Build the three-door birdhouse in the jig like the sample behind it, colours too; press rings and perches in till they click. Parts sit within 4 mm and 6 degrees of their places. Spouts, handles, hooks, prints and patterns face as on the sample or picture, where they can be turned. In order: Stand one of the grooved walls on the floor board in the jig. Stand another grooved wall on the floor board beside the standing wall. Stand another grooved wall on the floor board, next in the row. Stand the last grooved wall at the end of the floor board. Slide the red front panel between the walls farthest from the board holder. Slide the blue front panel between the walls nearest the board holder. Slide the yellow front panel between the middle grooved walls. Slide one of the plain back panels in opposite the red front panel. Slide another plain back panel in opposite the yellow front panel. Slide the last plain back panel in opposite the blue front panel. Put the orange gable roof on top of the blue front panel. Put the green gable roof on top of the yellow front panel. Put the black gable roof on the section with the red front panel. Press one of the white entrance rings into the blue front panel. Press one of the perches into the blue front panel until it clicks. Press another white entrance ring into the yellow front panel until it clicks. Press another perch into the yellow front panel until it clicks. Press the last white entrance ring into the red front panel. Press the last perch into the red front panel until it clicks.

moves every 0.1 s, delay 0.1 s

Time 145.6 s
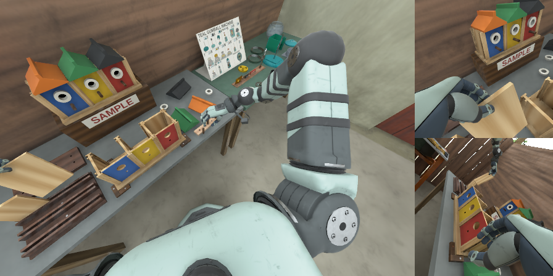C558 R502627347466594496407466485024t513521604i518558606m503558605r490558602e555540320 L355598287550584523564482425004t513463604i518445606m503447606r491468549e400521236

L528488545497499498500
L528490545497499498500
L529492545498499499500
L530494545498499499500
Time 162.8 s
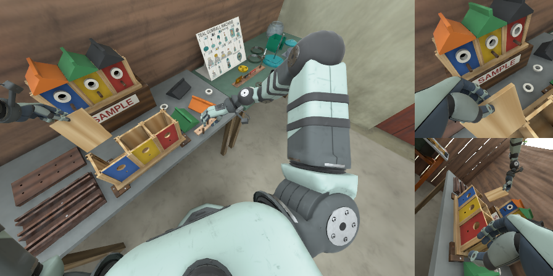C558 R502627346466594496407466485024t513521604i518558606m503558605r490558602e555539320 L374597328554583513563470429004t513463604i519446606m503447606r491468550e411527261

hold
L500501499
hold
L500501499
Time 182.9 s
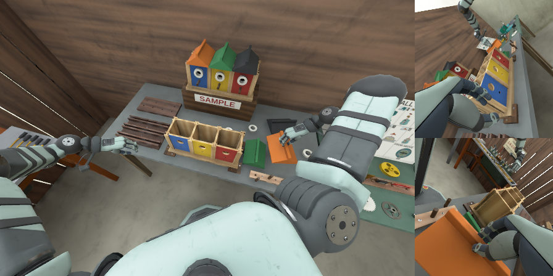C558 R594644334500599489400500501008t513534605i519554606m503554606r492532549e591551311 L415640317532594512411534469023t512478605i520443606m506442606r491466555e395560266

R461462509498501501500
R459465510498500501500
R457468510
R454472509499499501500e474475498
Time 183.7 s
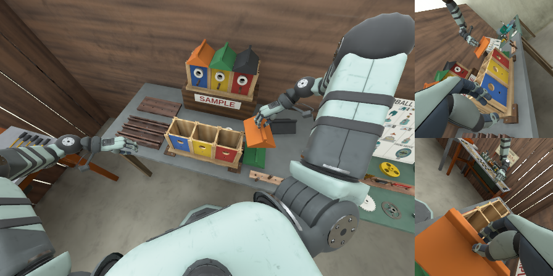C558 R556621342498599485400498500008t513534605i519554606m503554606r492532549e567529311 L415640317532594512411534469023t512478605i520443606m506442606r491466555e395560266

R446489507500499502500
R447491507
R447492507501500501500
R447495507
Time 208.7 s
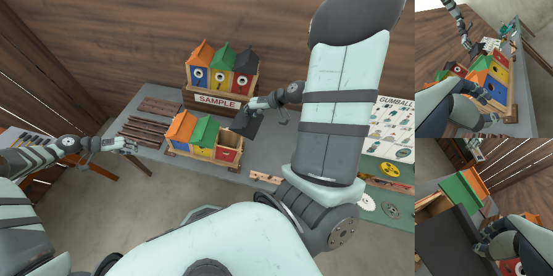C558 R543616348501598518405495532007t514534605i518554606m502553606r492532549e543520305 L415640317531594512411534469023t512478605i520443606m506442606r491466555e395560266

R459518477499488497500
R469524482499490497500
R484523489
R495518495
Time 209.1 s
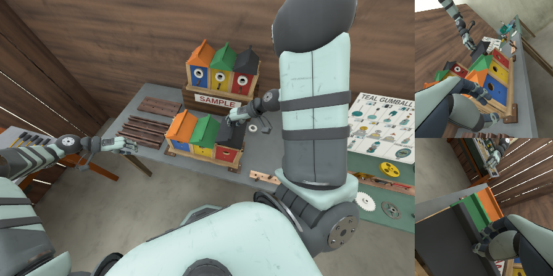C558 R528625340504598518401501516007t514534605i518555606m502553606r492532549e533523307 L415640317532594512411534469023t512478605i520443606m506442606r491466555e395560266

R501510498
R501503499
hold
hold
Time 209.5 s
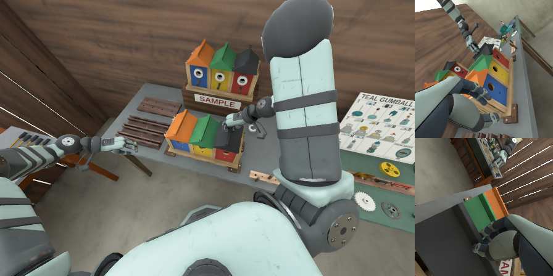C558 R527629340503598518401501516007t514534605i518555606m502553606r492532549e533525309 L415640317531594512411534469023t512478605i520443606m506442606r491466555e395560266

hold
hold
R502498499
hold
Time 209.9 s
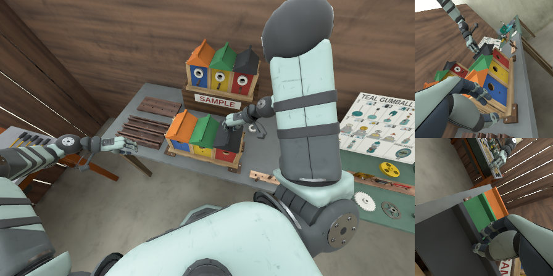C558 R527629340503598518401501516007t514534605i518555606m502553606r492532549e533525309 L415640317532594512411534469023t512478605i520443606m506442606r491466555e395560266

hold
R500499498
hold
hold
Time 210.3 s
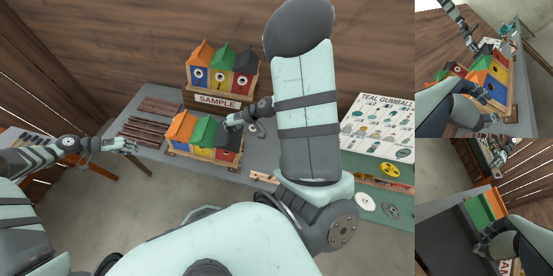C558 R527629340503598518401501516007t514534605i518555606m502553606r492532549e534525309 L415640317532594512411534469023t512478605i520443606m506442606r491466555e395560266

R502504498499499501500
R504508498499498501500
R504509499
R502507499e499509506
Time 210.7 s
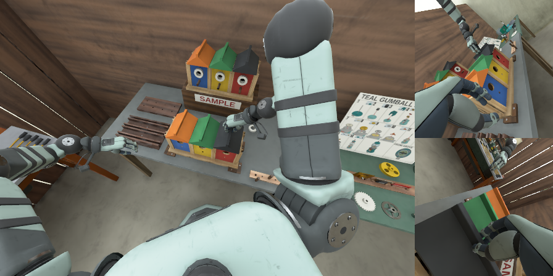C558 R528631339502599517401500514007t514534605i518555606m502553606r492532549e535528311 L415640317532594512411534469023t512478605i520443606m506442606r491466555e395560266

R500506499500500500500e498508505
R500505498
R500502499
hold
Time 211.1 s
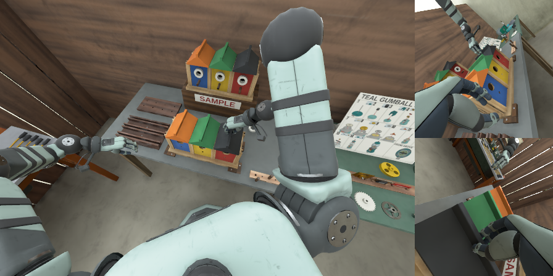C558 R528634340502599517401500514007t514534605i518555606m502553605r492532549e535530313 L415640317532594512411534469023t512478605i520443606m506442606r491466555e395560266

R501501499
hold
R501502499t500505498i500491498m501492497
Rt500502499i500497499m500497499
R501501499t500501500i500501500m500501500
Rt500501500
Rt500501500i500501500m500502500
Rt500500499i500501500
Rt500497499i499503500m499503500
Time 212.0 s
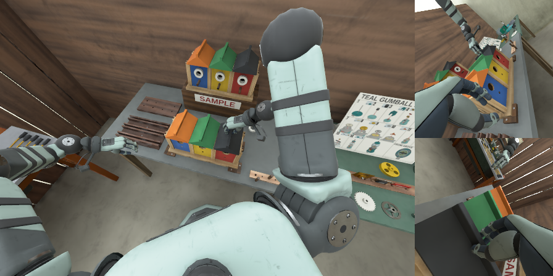C558 R528634340502599516401500514011t514532605i518556606m502555606r492532549e535530313 L415640318532594512411534469023t512478605i520443606m506442606r491466555e395560266

Rt499491499i500507499m500506500r500500502
Rt499488500m502507500r500501504
Rt499491500i502502499m503504499
R500498499i502499500m503501500r500501503 L503499500500501500500
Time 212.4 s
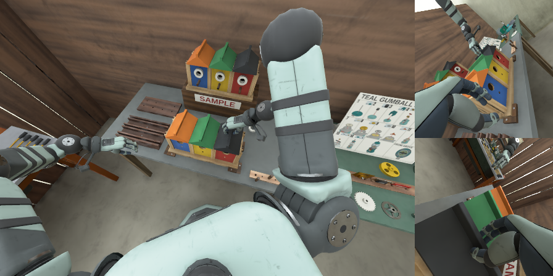C558 R528634340502599516401500514027t513523604i518562605m503561606r492532552e535530313 L415640317532594512411534469023t512478605i520443606m506442606r491466555e395560266

R500490499t500495500i501502500m501503500r500501502 L509495505500503501500
R502482501500500501500t500493500i500506500m501507500r500501502 L517490510501507503500
R508475509500500503500t500490500i500509500m500510500 L527484516502511505500
R515475521500500505500t500489500i500510500m500511500 L535480521502514506500
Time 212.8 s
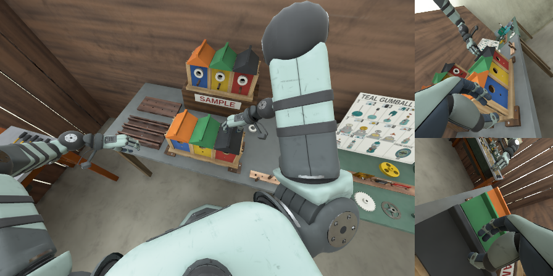C558 R529628340501599516401499514038t513516604i519566605m505566605r492534555e537525310 L420637321530595510408532476023t512478605i520443606m506442606r491466555e400557270

R522482533499500508500t500489500i500511500m500511500 L542478524503515508500
R528493540499500509500t500489500i500511500m500511500e552513513 L545477524504514509500
R529504543499500509500t500490500i500509500m500509500e558525516 L546477524505514510500
R526515541500499508500i500504500m500504500 L547479523505514511500
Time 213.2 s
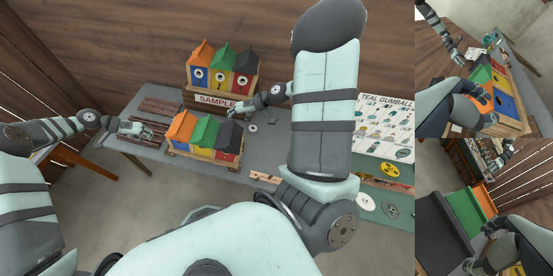C558 R538622355491598515402488514065t512502604i520580605m505580606r492534555e556530314 L436628331520597509402521497023t512478605i520443606m506442606r491466555e414550278

R519528534501499505500 L547485523505514511500
R512539528501498503500i500499500m500499500 L546494524505513510500
R506546522500498500500 L541505523505512508500
R501549518499497498500 L534511519504511506500
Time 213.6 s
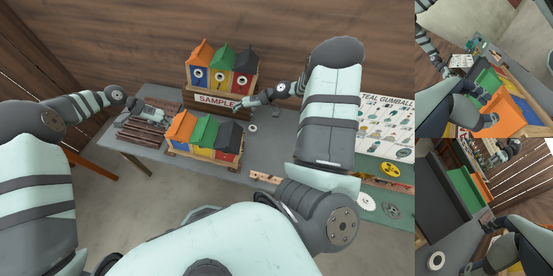C558 R545634369483598514402482512072t512497604i520582605m505582605r492534555e567550322 L455622342507599514402505517023t512478605i520443606m506442606r491466555e429551284

R494550514498496496500 L522513512503507504500
R488550511496496494500 L510512505502504502500
R483548509495495492500 L502507501
R481547507495494492500
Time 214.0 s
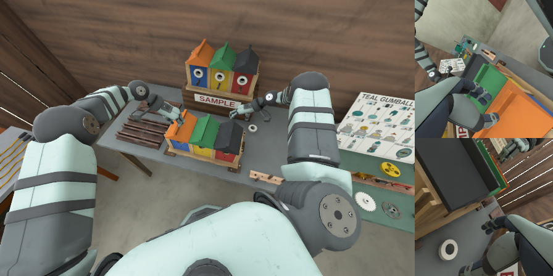C559 R542656375489599508401489507072t512497604i520581605m505582605r492534555e565571326 L463627347503599516404499527023t512478605i520443606m506442606r491466555e434557287

R481544505495495492500
R485537504496496494500 L500500498
R491527502498498496500
R498518500
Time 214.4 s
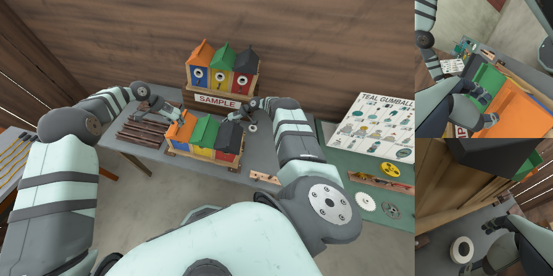C559 R536673377499600500400499500072t512497604i520581605m505582605r492534555e563592324 L464627347503599517404499527023t512478605i520443606m506442606r491466555e434557287

hold
R500502499
hold
hold
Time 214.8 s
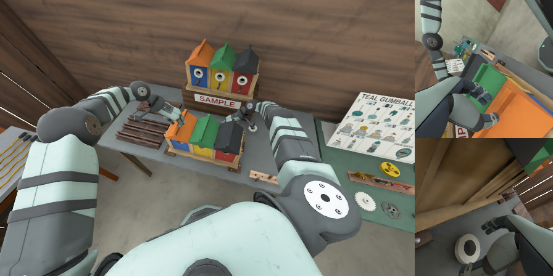C558 R535676377500600501400500501072t512497604i520581605m505582605r492534555e563595323 L463627347503599517404499527023t512478605i520443606m506442606r491466555e434557287

hold
hold
R499500498
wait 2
R498508500
R497516500
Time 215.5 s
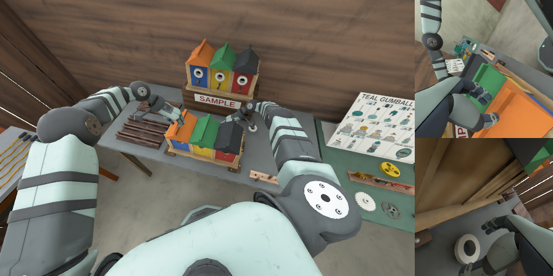C558 R535676378500600501400500501072t512497604i520581605m505582605r492534555e562596323 L463627347503599517404499527023t512478605i520443606m506442606r491466555e434557287

R498520499
R499517499
R500511498
hold
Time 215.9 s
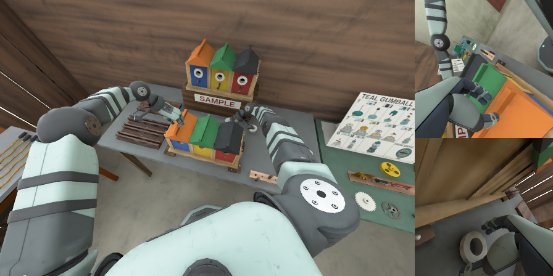C558 R535684378500600500400500501072t512497604i520581605m505582605r492534555e562604320 L463627347503599517404499527023t512478605i520443606m506442606r491466555e434557287

hold
hold
Rt500514500i498491501m498488500r500499504
Rt500524500i499488501m498489500r499501506
Rt500522500i499487501m499490500r499501506
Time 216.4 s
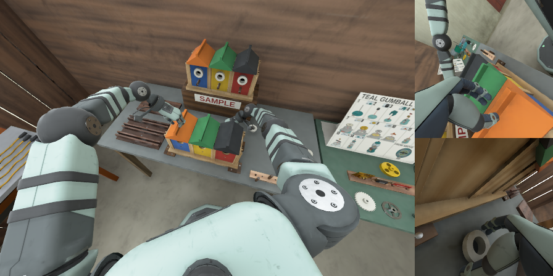C558 R535684378500600501400500501059t512505605i519576606m504576606r492533558e562604320 L463627347503599517404499527023t512478605i520443606m506442606r491466555e434557287

Ri499488499m500491500r500501506
Rt501516498i499488499m500491500
Rt501521497i499488499r500499504
Rt500522497i500488499r500499503
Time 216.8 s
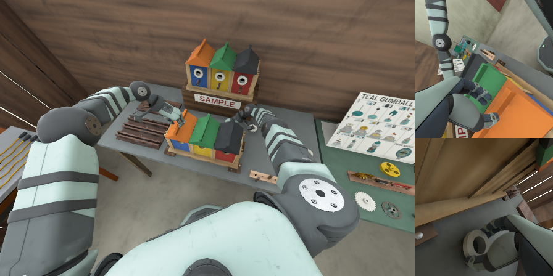C558 R535684378500600501400500501045t512513606i518570606m503571606r492534565e562604320 L463627347503599517404499527023t512478605i520443606m506442606r491466555e434557287

Rt499522497r500499503
Rt498521496i500487499r500499503
Rr500499503
hold
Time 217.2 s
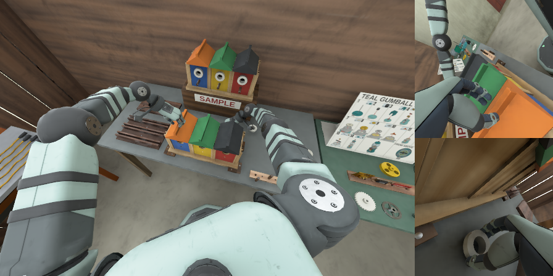C558 R535684378500600501400500501045t510514606i518570606m503572607r491533569e562604320 L463627347503599517404499527023t512478605i520443606m506442606r491466555e434557287

hold
R499491499 L500495498
R499481499 L500490498
R499467499 L499488499
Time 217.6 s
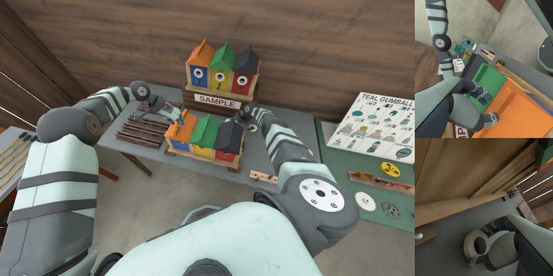C559 R534681378500600501400500501045t508514606i519569606m503572607r491532570e562600321 L464626347503599517404499527023t512478605i520443606m506442606r491466555e434556287

R499458497e497449517 L499490499
R500450498e493438515 L499494498
R501447497 L500498498
R501445497
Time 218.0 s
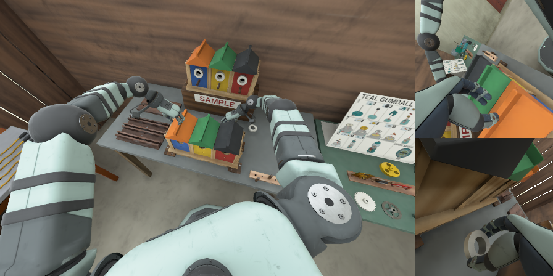C558 R534664378500600501400500501045t508514606i519569606m503572607r491532570e560577327 L463622347503599517404499527023t512478605i520443606m506442606r491466555e433555286

R500445498
R500445499
R499446498
R500450498
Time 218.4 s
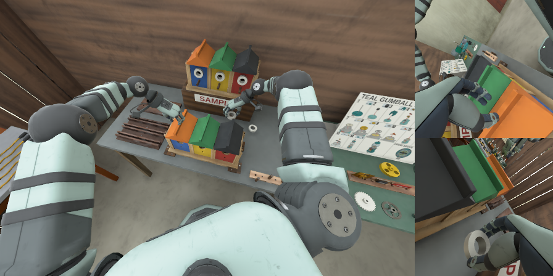C558 R535640378500600501400500501045t508514606i519569606m503572607r491532570e558557326 L464622347503599517404499527023t512478605i520443606m506442606r491466555e433555286

R500455498
R499466499
R499477499
R499488499
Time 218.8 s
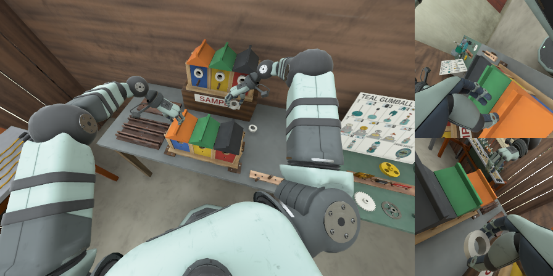C558 R534623378500600501400500501045t508514606i519569606m503572607r491532570e559547323 L464622347503599517404499527023t512478605i520443606m506442606r491466555e433555287

R500496499
hold
hold
hold
hold
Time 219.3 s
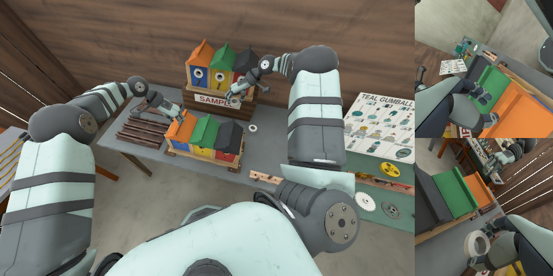C558 R534621377500600501400500500045t508514606i519569606m503572607r491532570e559547322 L464622347503599517404499527023t512478605i520443606m506442606r491466555e433555286

hold
R500501498
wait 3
B501503497
B503515484
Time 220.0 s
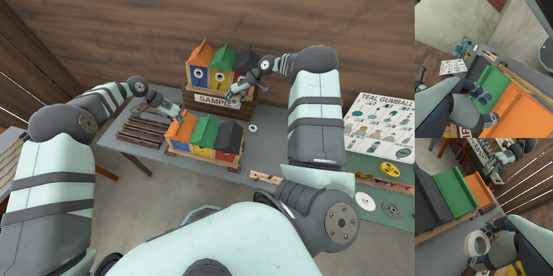C558 R534621377500600501400500500045t508514606i519569606m503572607r491532570e559547322 L464622347503599517404499527023t512478605i520443606m506442606r491466555e433555287

B507530467
B510543453
B512547449
B510543454
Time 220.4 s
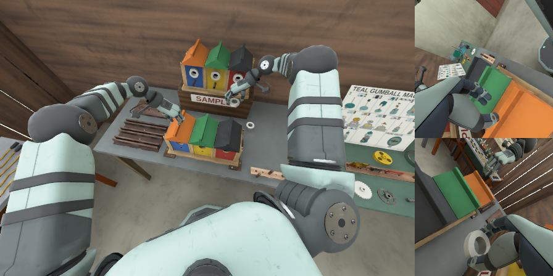C558 R534621377500600501400500500045t508514606i519569606m503572607r491532570e557547321 L463622347503599517404499527023t512478605i520443606m506442606r491466555e431555287

B507530467
B503513485
hold
hold
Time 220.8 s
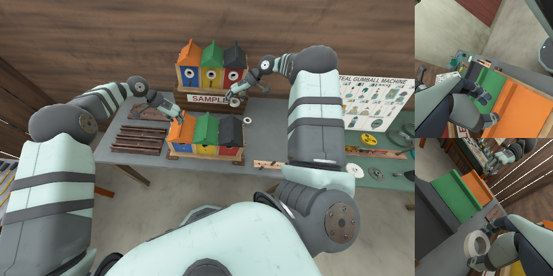C558 R535621377500600501400500500045t508514606i519569606m503572607r491532570e560547323 L464622347504599517404499527023t512478605i520443606m506442606r491466555e435555287

R501501499
hold
hold
hold
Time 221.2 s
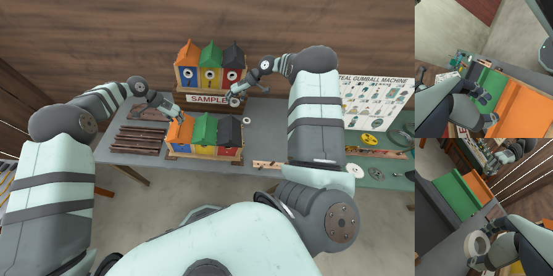C558 R534621377500600501400500500045t508514606i519569606m503572607r491532570e559547323 L464622347503599517404499527023t512478605i520443606m506442606r491466555e433555286

hold
hold
hold
hold
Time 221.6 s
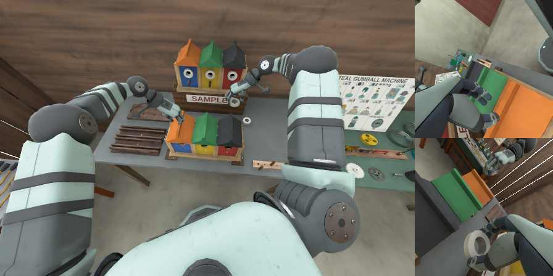C558 R534622377500600501400500500045t508514606i519569606m503572607r491532570e559547323 L463622347503599517404499527023t512478605i520443606m506442606r491466555e433555286

Re503499499
Re509494496
Re514492494
Re516492493
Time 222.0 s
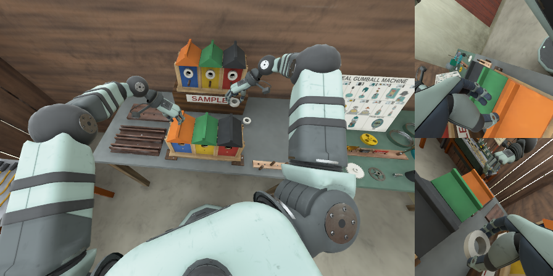C559 R534622377500600501400500501045t508514606i519569606m503572607r491532570e562545321 L464622347503599517404499527023t512478605i520443606m506442606r491466555e433555286

Re516494494
Re515495494
Re515497495
Re515499495
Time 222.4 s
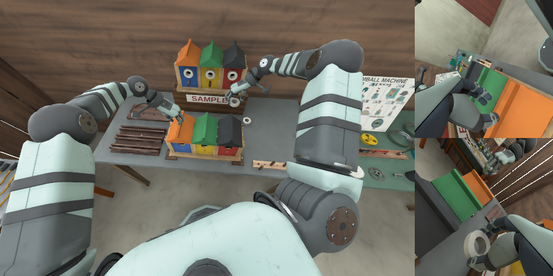C558 R534621377500600501400500500045t508514606i519569606m503572607r491532570e569542318 L464622347503599517404499527023t512478605i520443606m506442606r491466555e433555286

Re514501496
Re513503496
Re513505497
Re512507498
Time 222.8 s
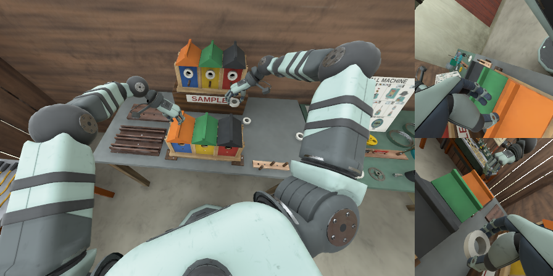C558 R534621378500600501400500500045t508514606i519569606m503572607r491532570e575543317 L464622347503599517404499527023t512478605i520443606m506442606r491466555e433555286

Re511508499
Re509509500
Re508511501
R499501499e506512502
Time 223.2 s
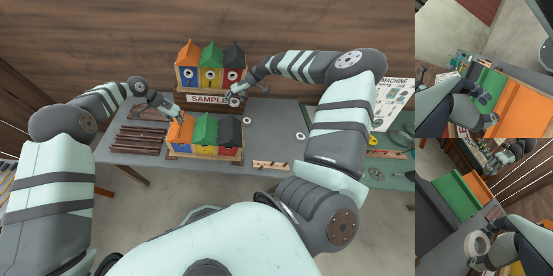C558 R534621377500600501400500500045t508514606i519569606m503572607r491532570e579547316 L464622347503599517404499527023t512478605i520443606m506442606r491466555e433555286

Re504513503
Re504514503
Re503514503 Lt500499500i500502500m500502500
R496498493501499499500 L501502497500498500500
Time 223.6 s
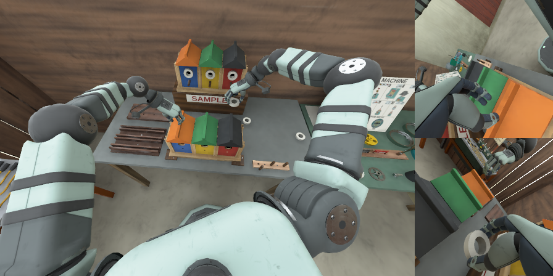C558 R534621377500600501400500501045t508514606i519569606m503572607r491532570e581553317 L464622347503599517404499527023t512478605i520443606m506442606r491466555e433555286

R490495486503499499500 L501503495500495500500t501493499i500505499m500504499r500500499
R481491475505498498500 L502505492500491500500t500498500i500502500m500503500r500501500
R474489466507498498500 L503506490501488500500t500496499i500503499m500503499r500501500
R468487460509497498500 L502509491501490500500t500501500i500499500m499500500
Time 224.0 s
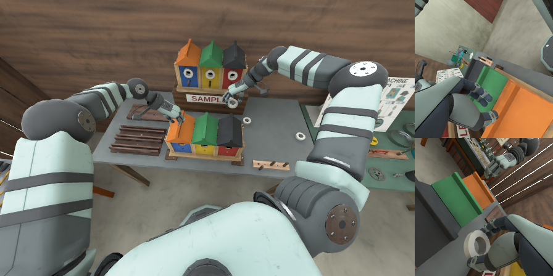C559 R529619371502600506400502498045t508514606i519569606m503572607r491532570e587550313 L464624345502599517402499517015t513475604i520447605m506446605r491467555e437547285

R465487457510497498500e514495489 L500510495501493500500
R463489456511496497500e507495493 L499509498i500499500m500499500r500499500
R462491455511495497500
R462495455512494497500
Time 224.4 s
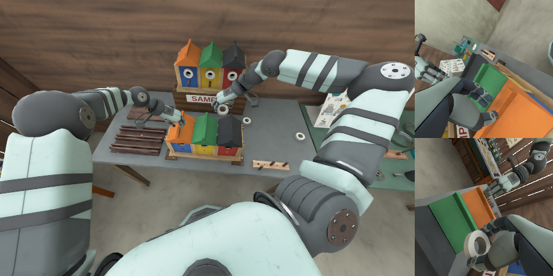C558 R514614354505598521400506494045t508514606i519569606m503572607r491532570e590547309 L465627344500598518400499509016t513475604i520446605m505446605r491466555e439546285

R461499455513492496500
R461504455513491495500 L500500498
R461508457514490495500
R463512461515489495500e452483514
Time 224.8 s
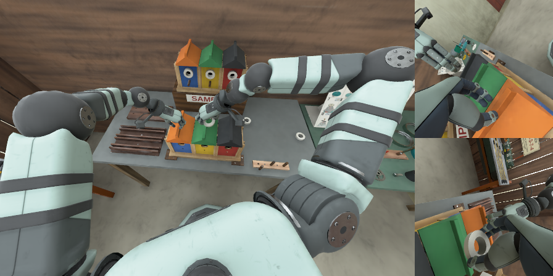C558 R498614336507591540402515485045t508514606i519569606m503572607r491532570e578539313 L465627344500598518400499509016t513475604i520446605m505446605r491466555e439546285

R465516464515488495500e444486513
R467519466514488494500e436489510
R469521468514488494500
R471523472514488494500
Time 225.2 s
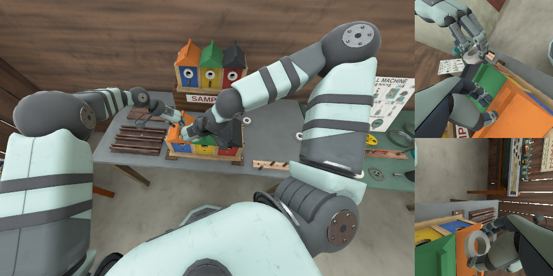C558 R484620322506580560408527473045t508514606i519569606m503572607r491532570e552533317 L465627344500598518400499509016t513475604i520446605m505446605r491466555e439546285

R473524475515488494500
R475526480516489493500
R479528485516491493500
R483530492516492493500e438525486
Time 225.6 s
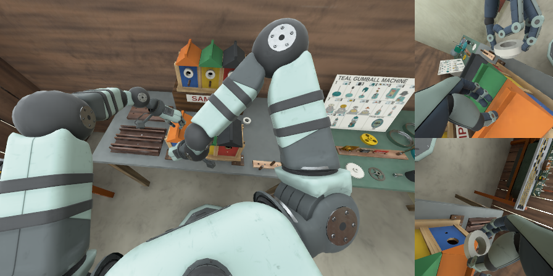C558 R472630314502564577416543466045t508514606i519569606m503572607r491532570e521536312 L465627344500598518400499509016t513475604i520446605m505446605r491466555e439546285

R487532498517493492500e445533486
R491534505517494492500e454540488
R494535510518495493500e465549494
R497536514518496493500e474555497
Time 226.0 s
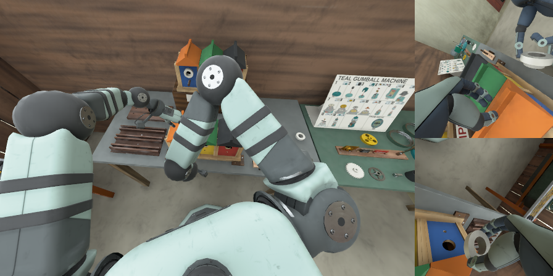C558 R467643315500544590425559471045t508514606i519569606m503572607r491532570e501552307 L465627344501598518400499509016t513475604i520446605m505446605r491466555e439546285

R498537517518496493500e481553495
R499534519517496493500e488551498
R500530520515497494500e500547502
R502521519511498495500e508534509
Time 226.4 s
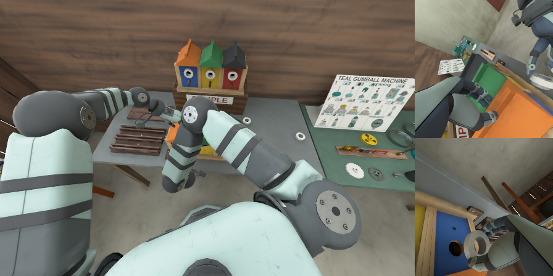C558 R466656323498520598433572484045t508514606i519569606m503572607r491532570e496574306 L465627344501598518400499509016t513475604i520446605m505446605r491466555e440546285

R503511519e515514514
R502503513e514501512
hold
hold
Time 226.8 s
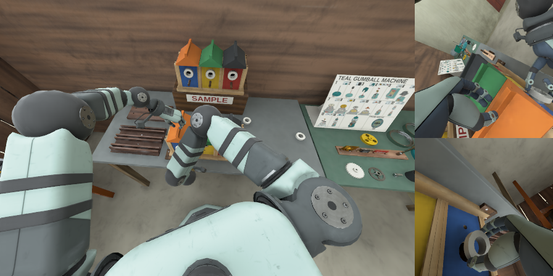C558 R466660330498513599435576489045t508514606i519569606m503572607r491532570e501578310 L465627344501598518400499509016t513475604i520446605m505446605r491466555e439546285

hold
hold
hold
hold
R502501499 L503500499
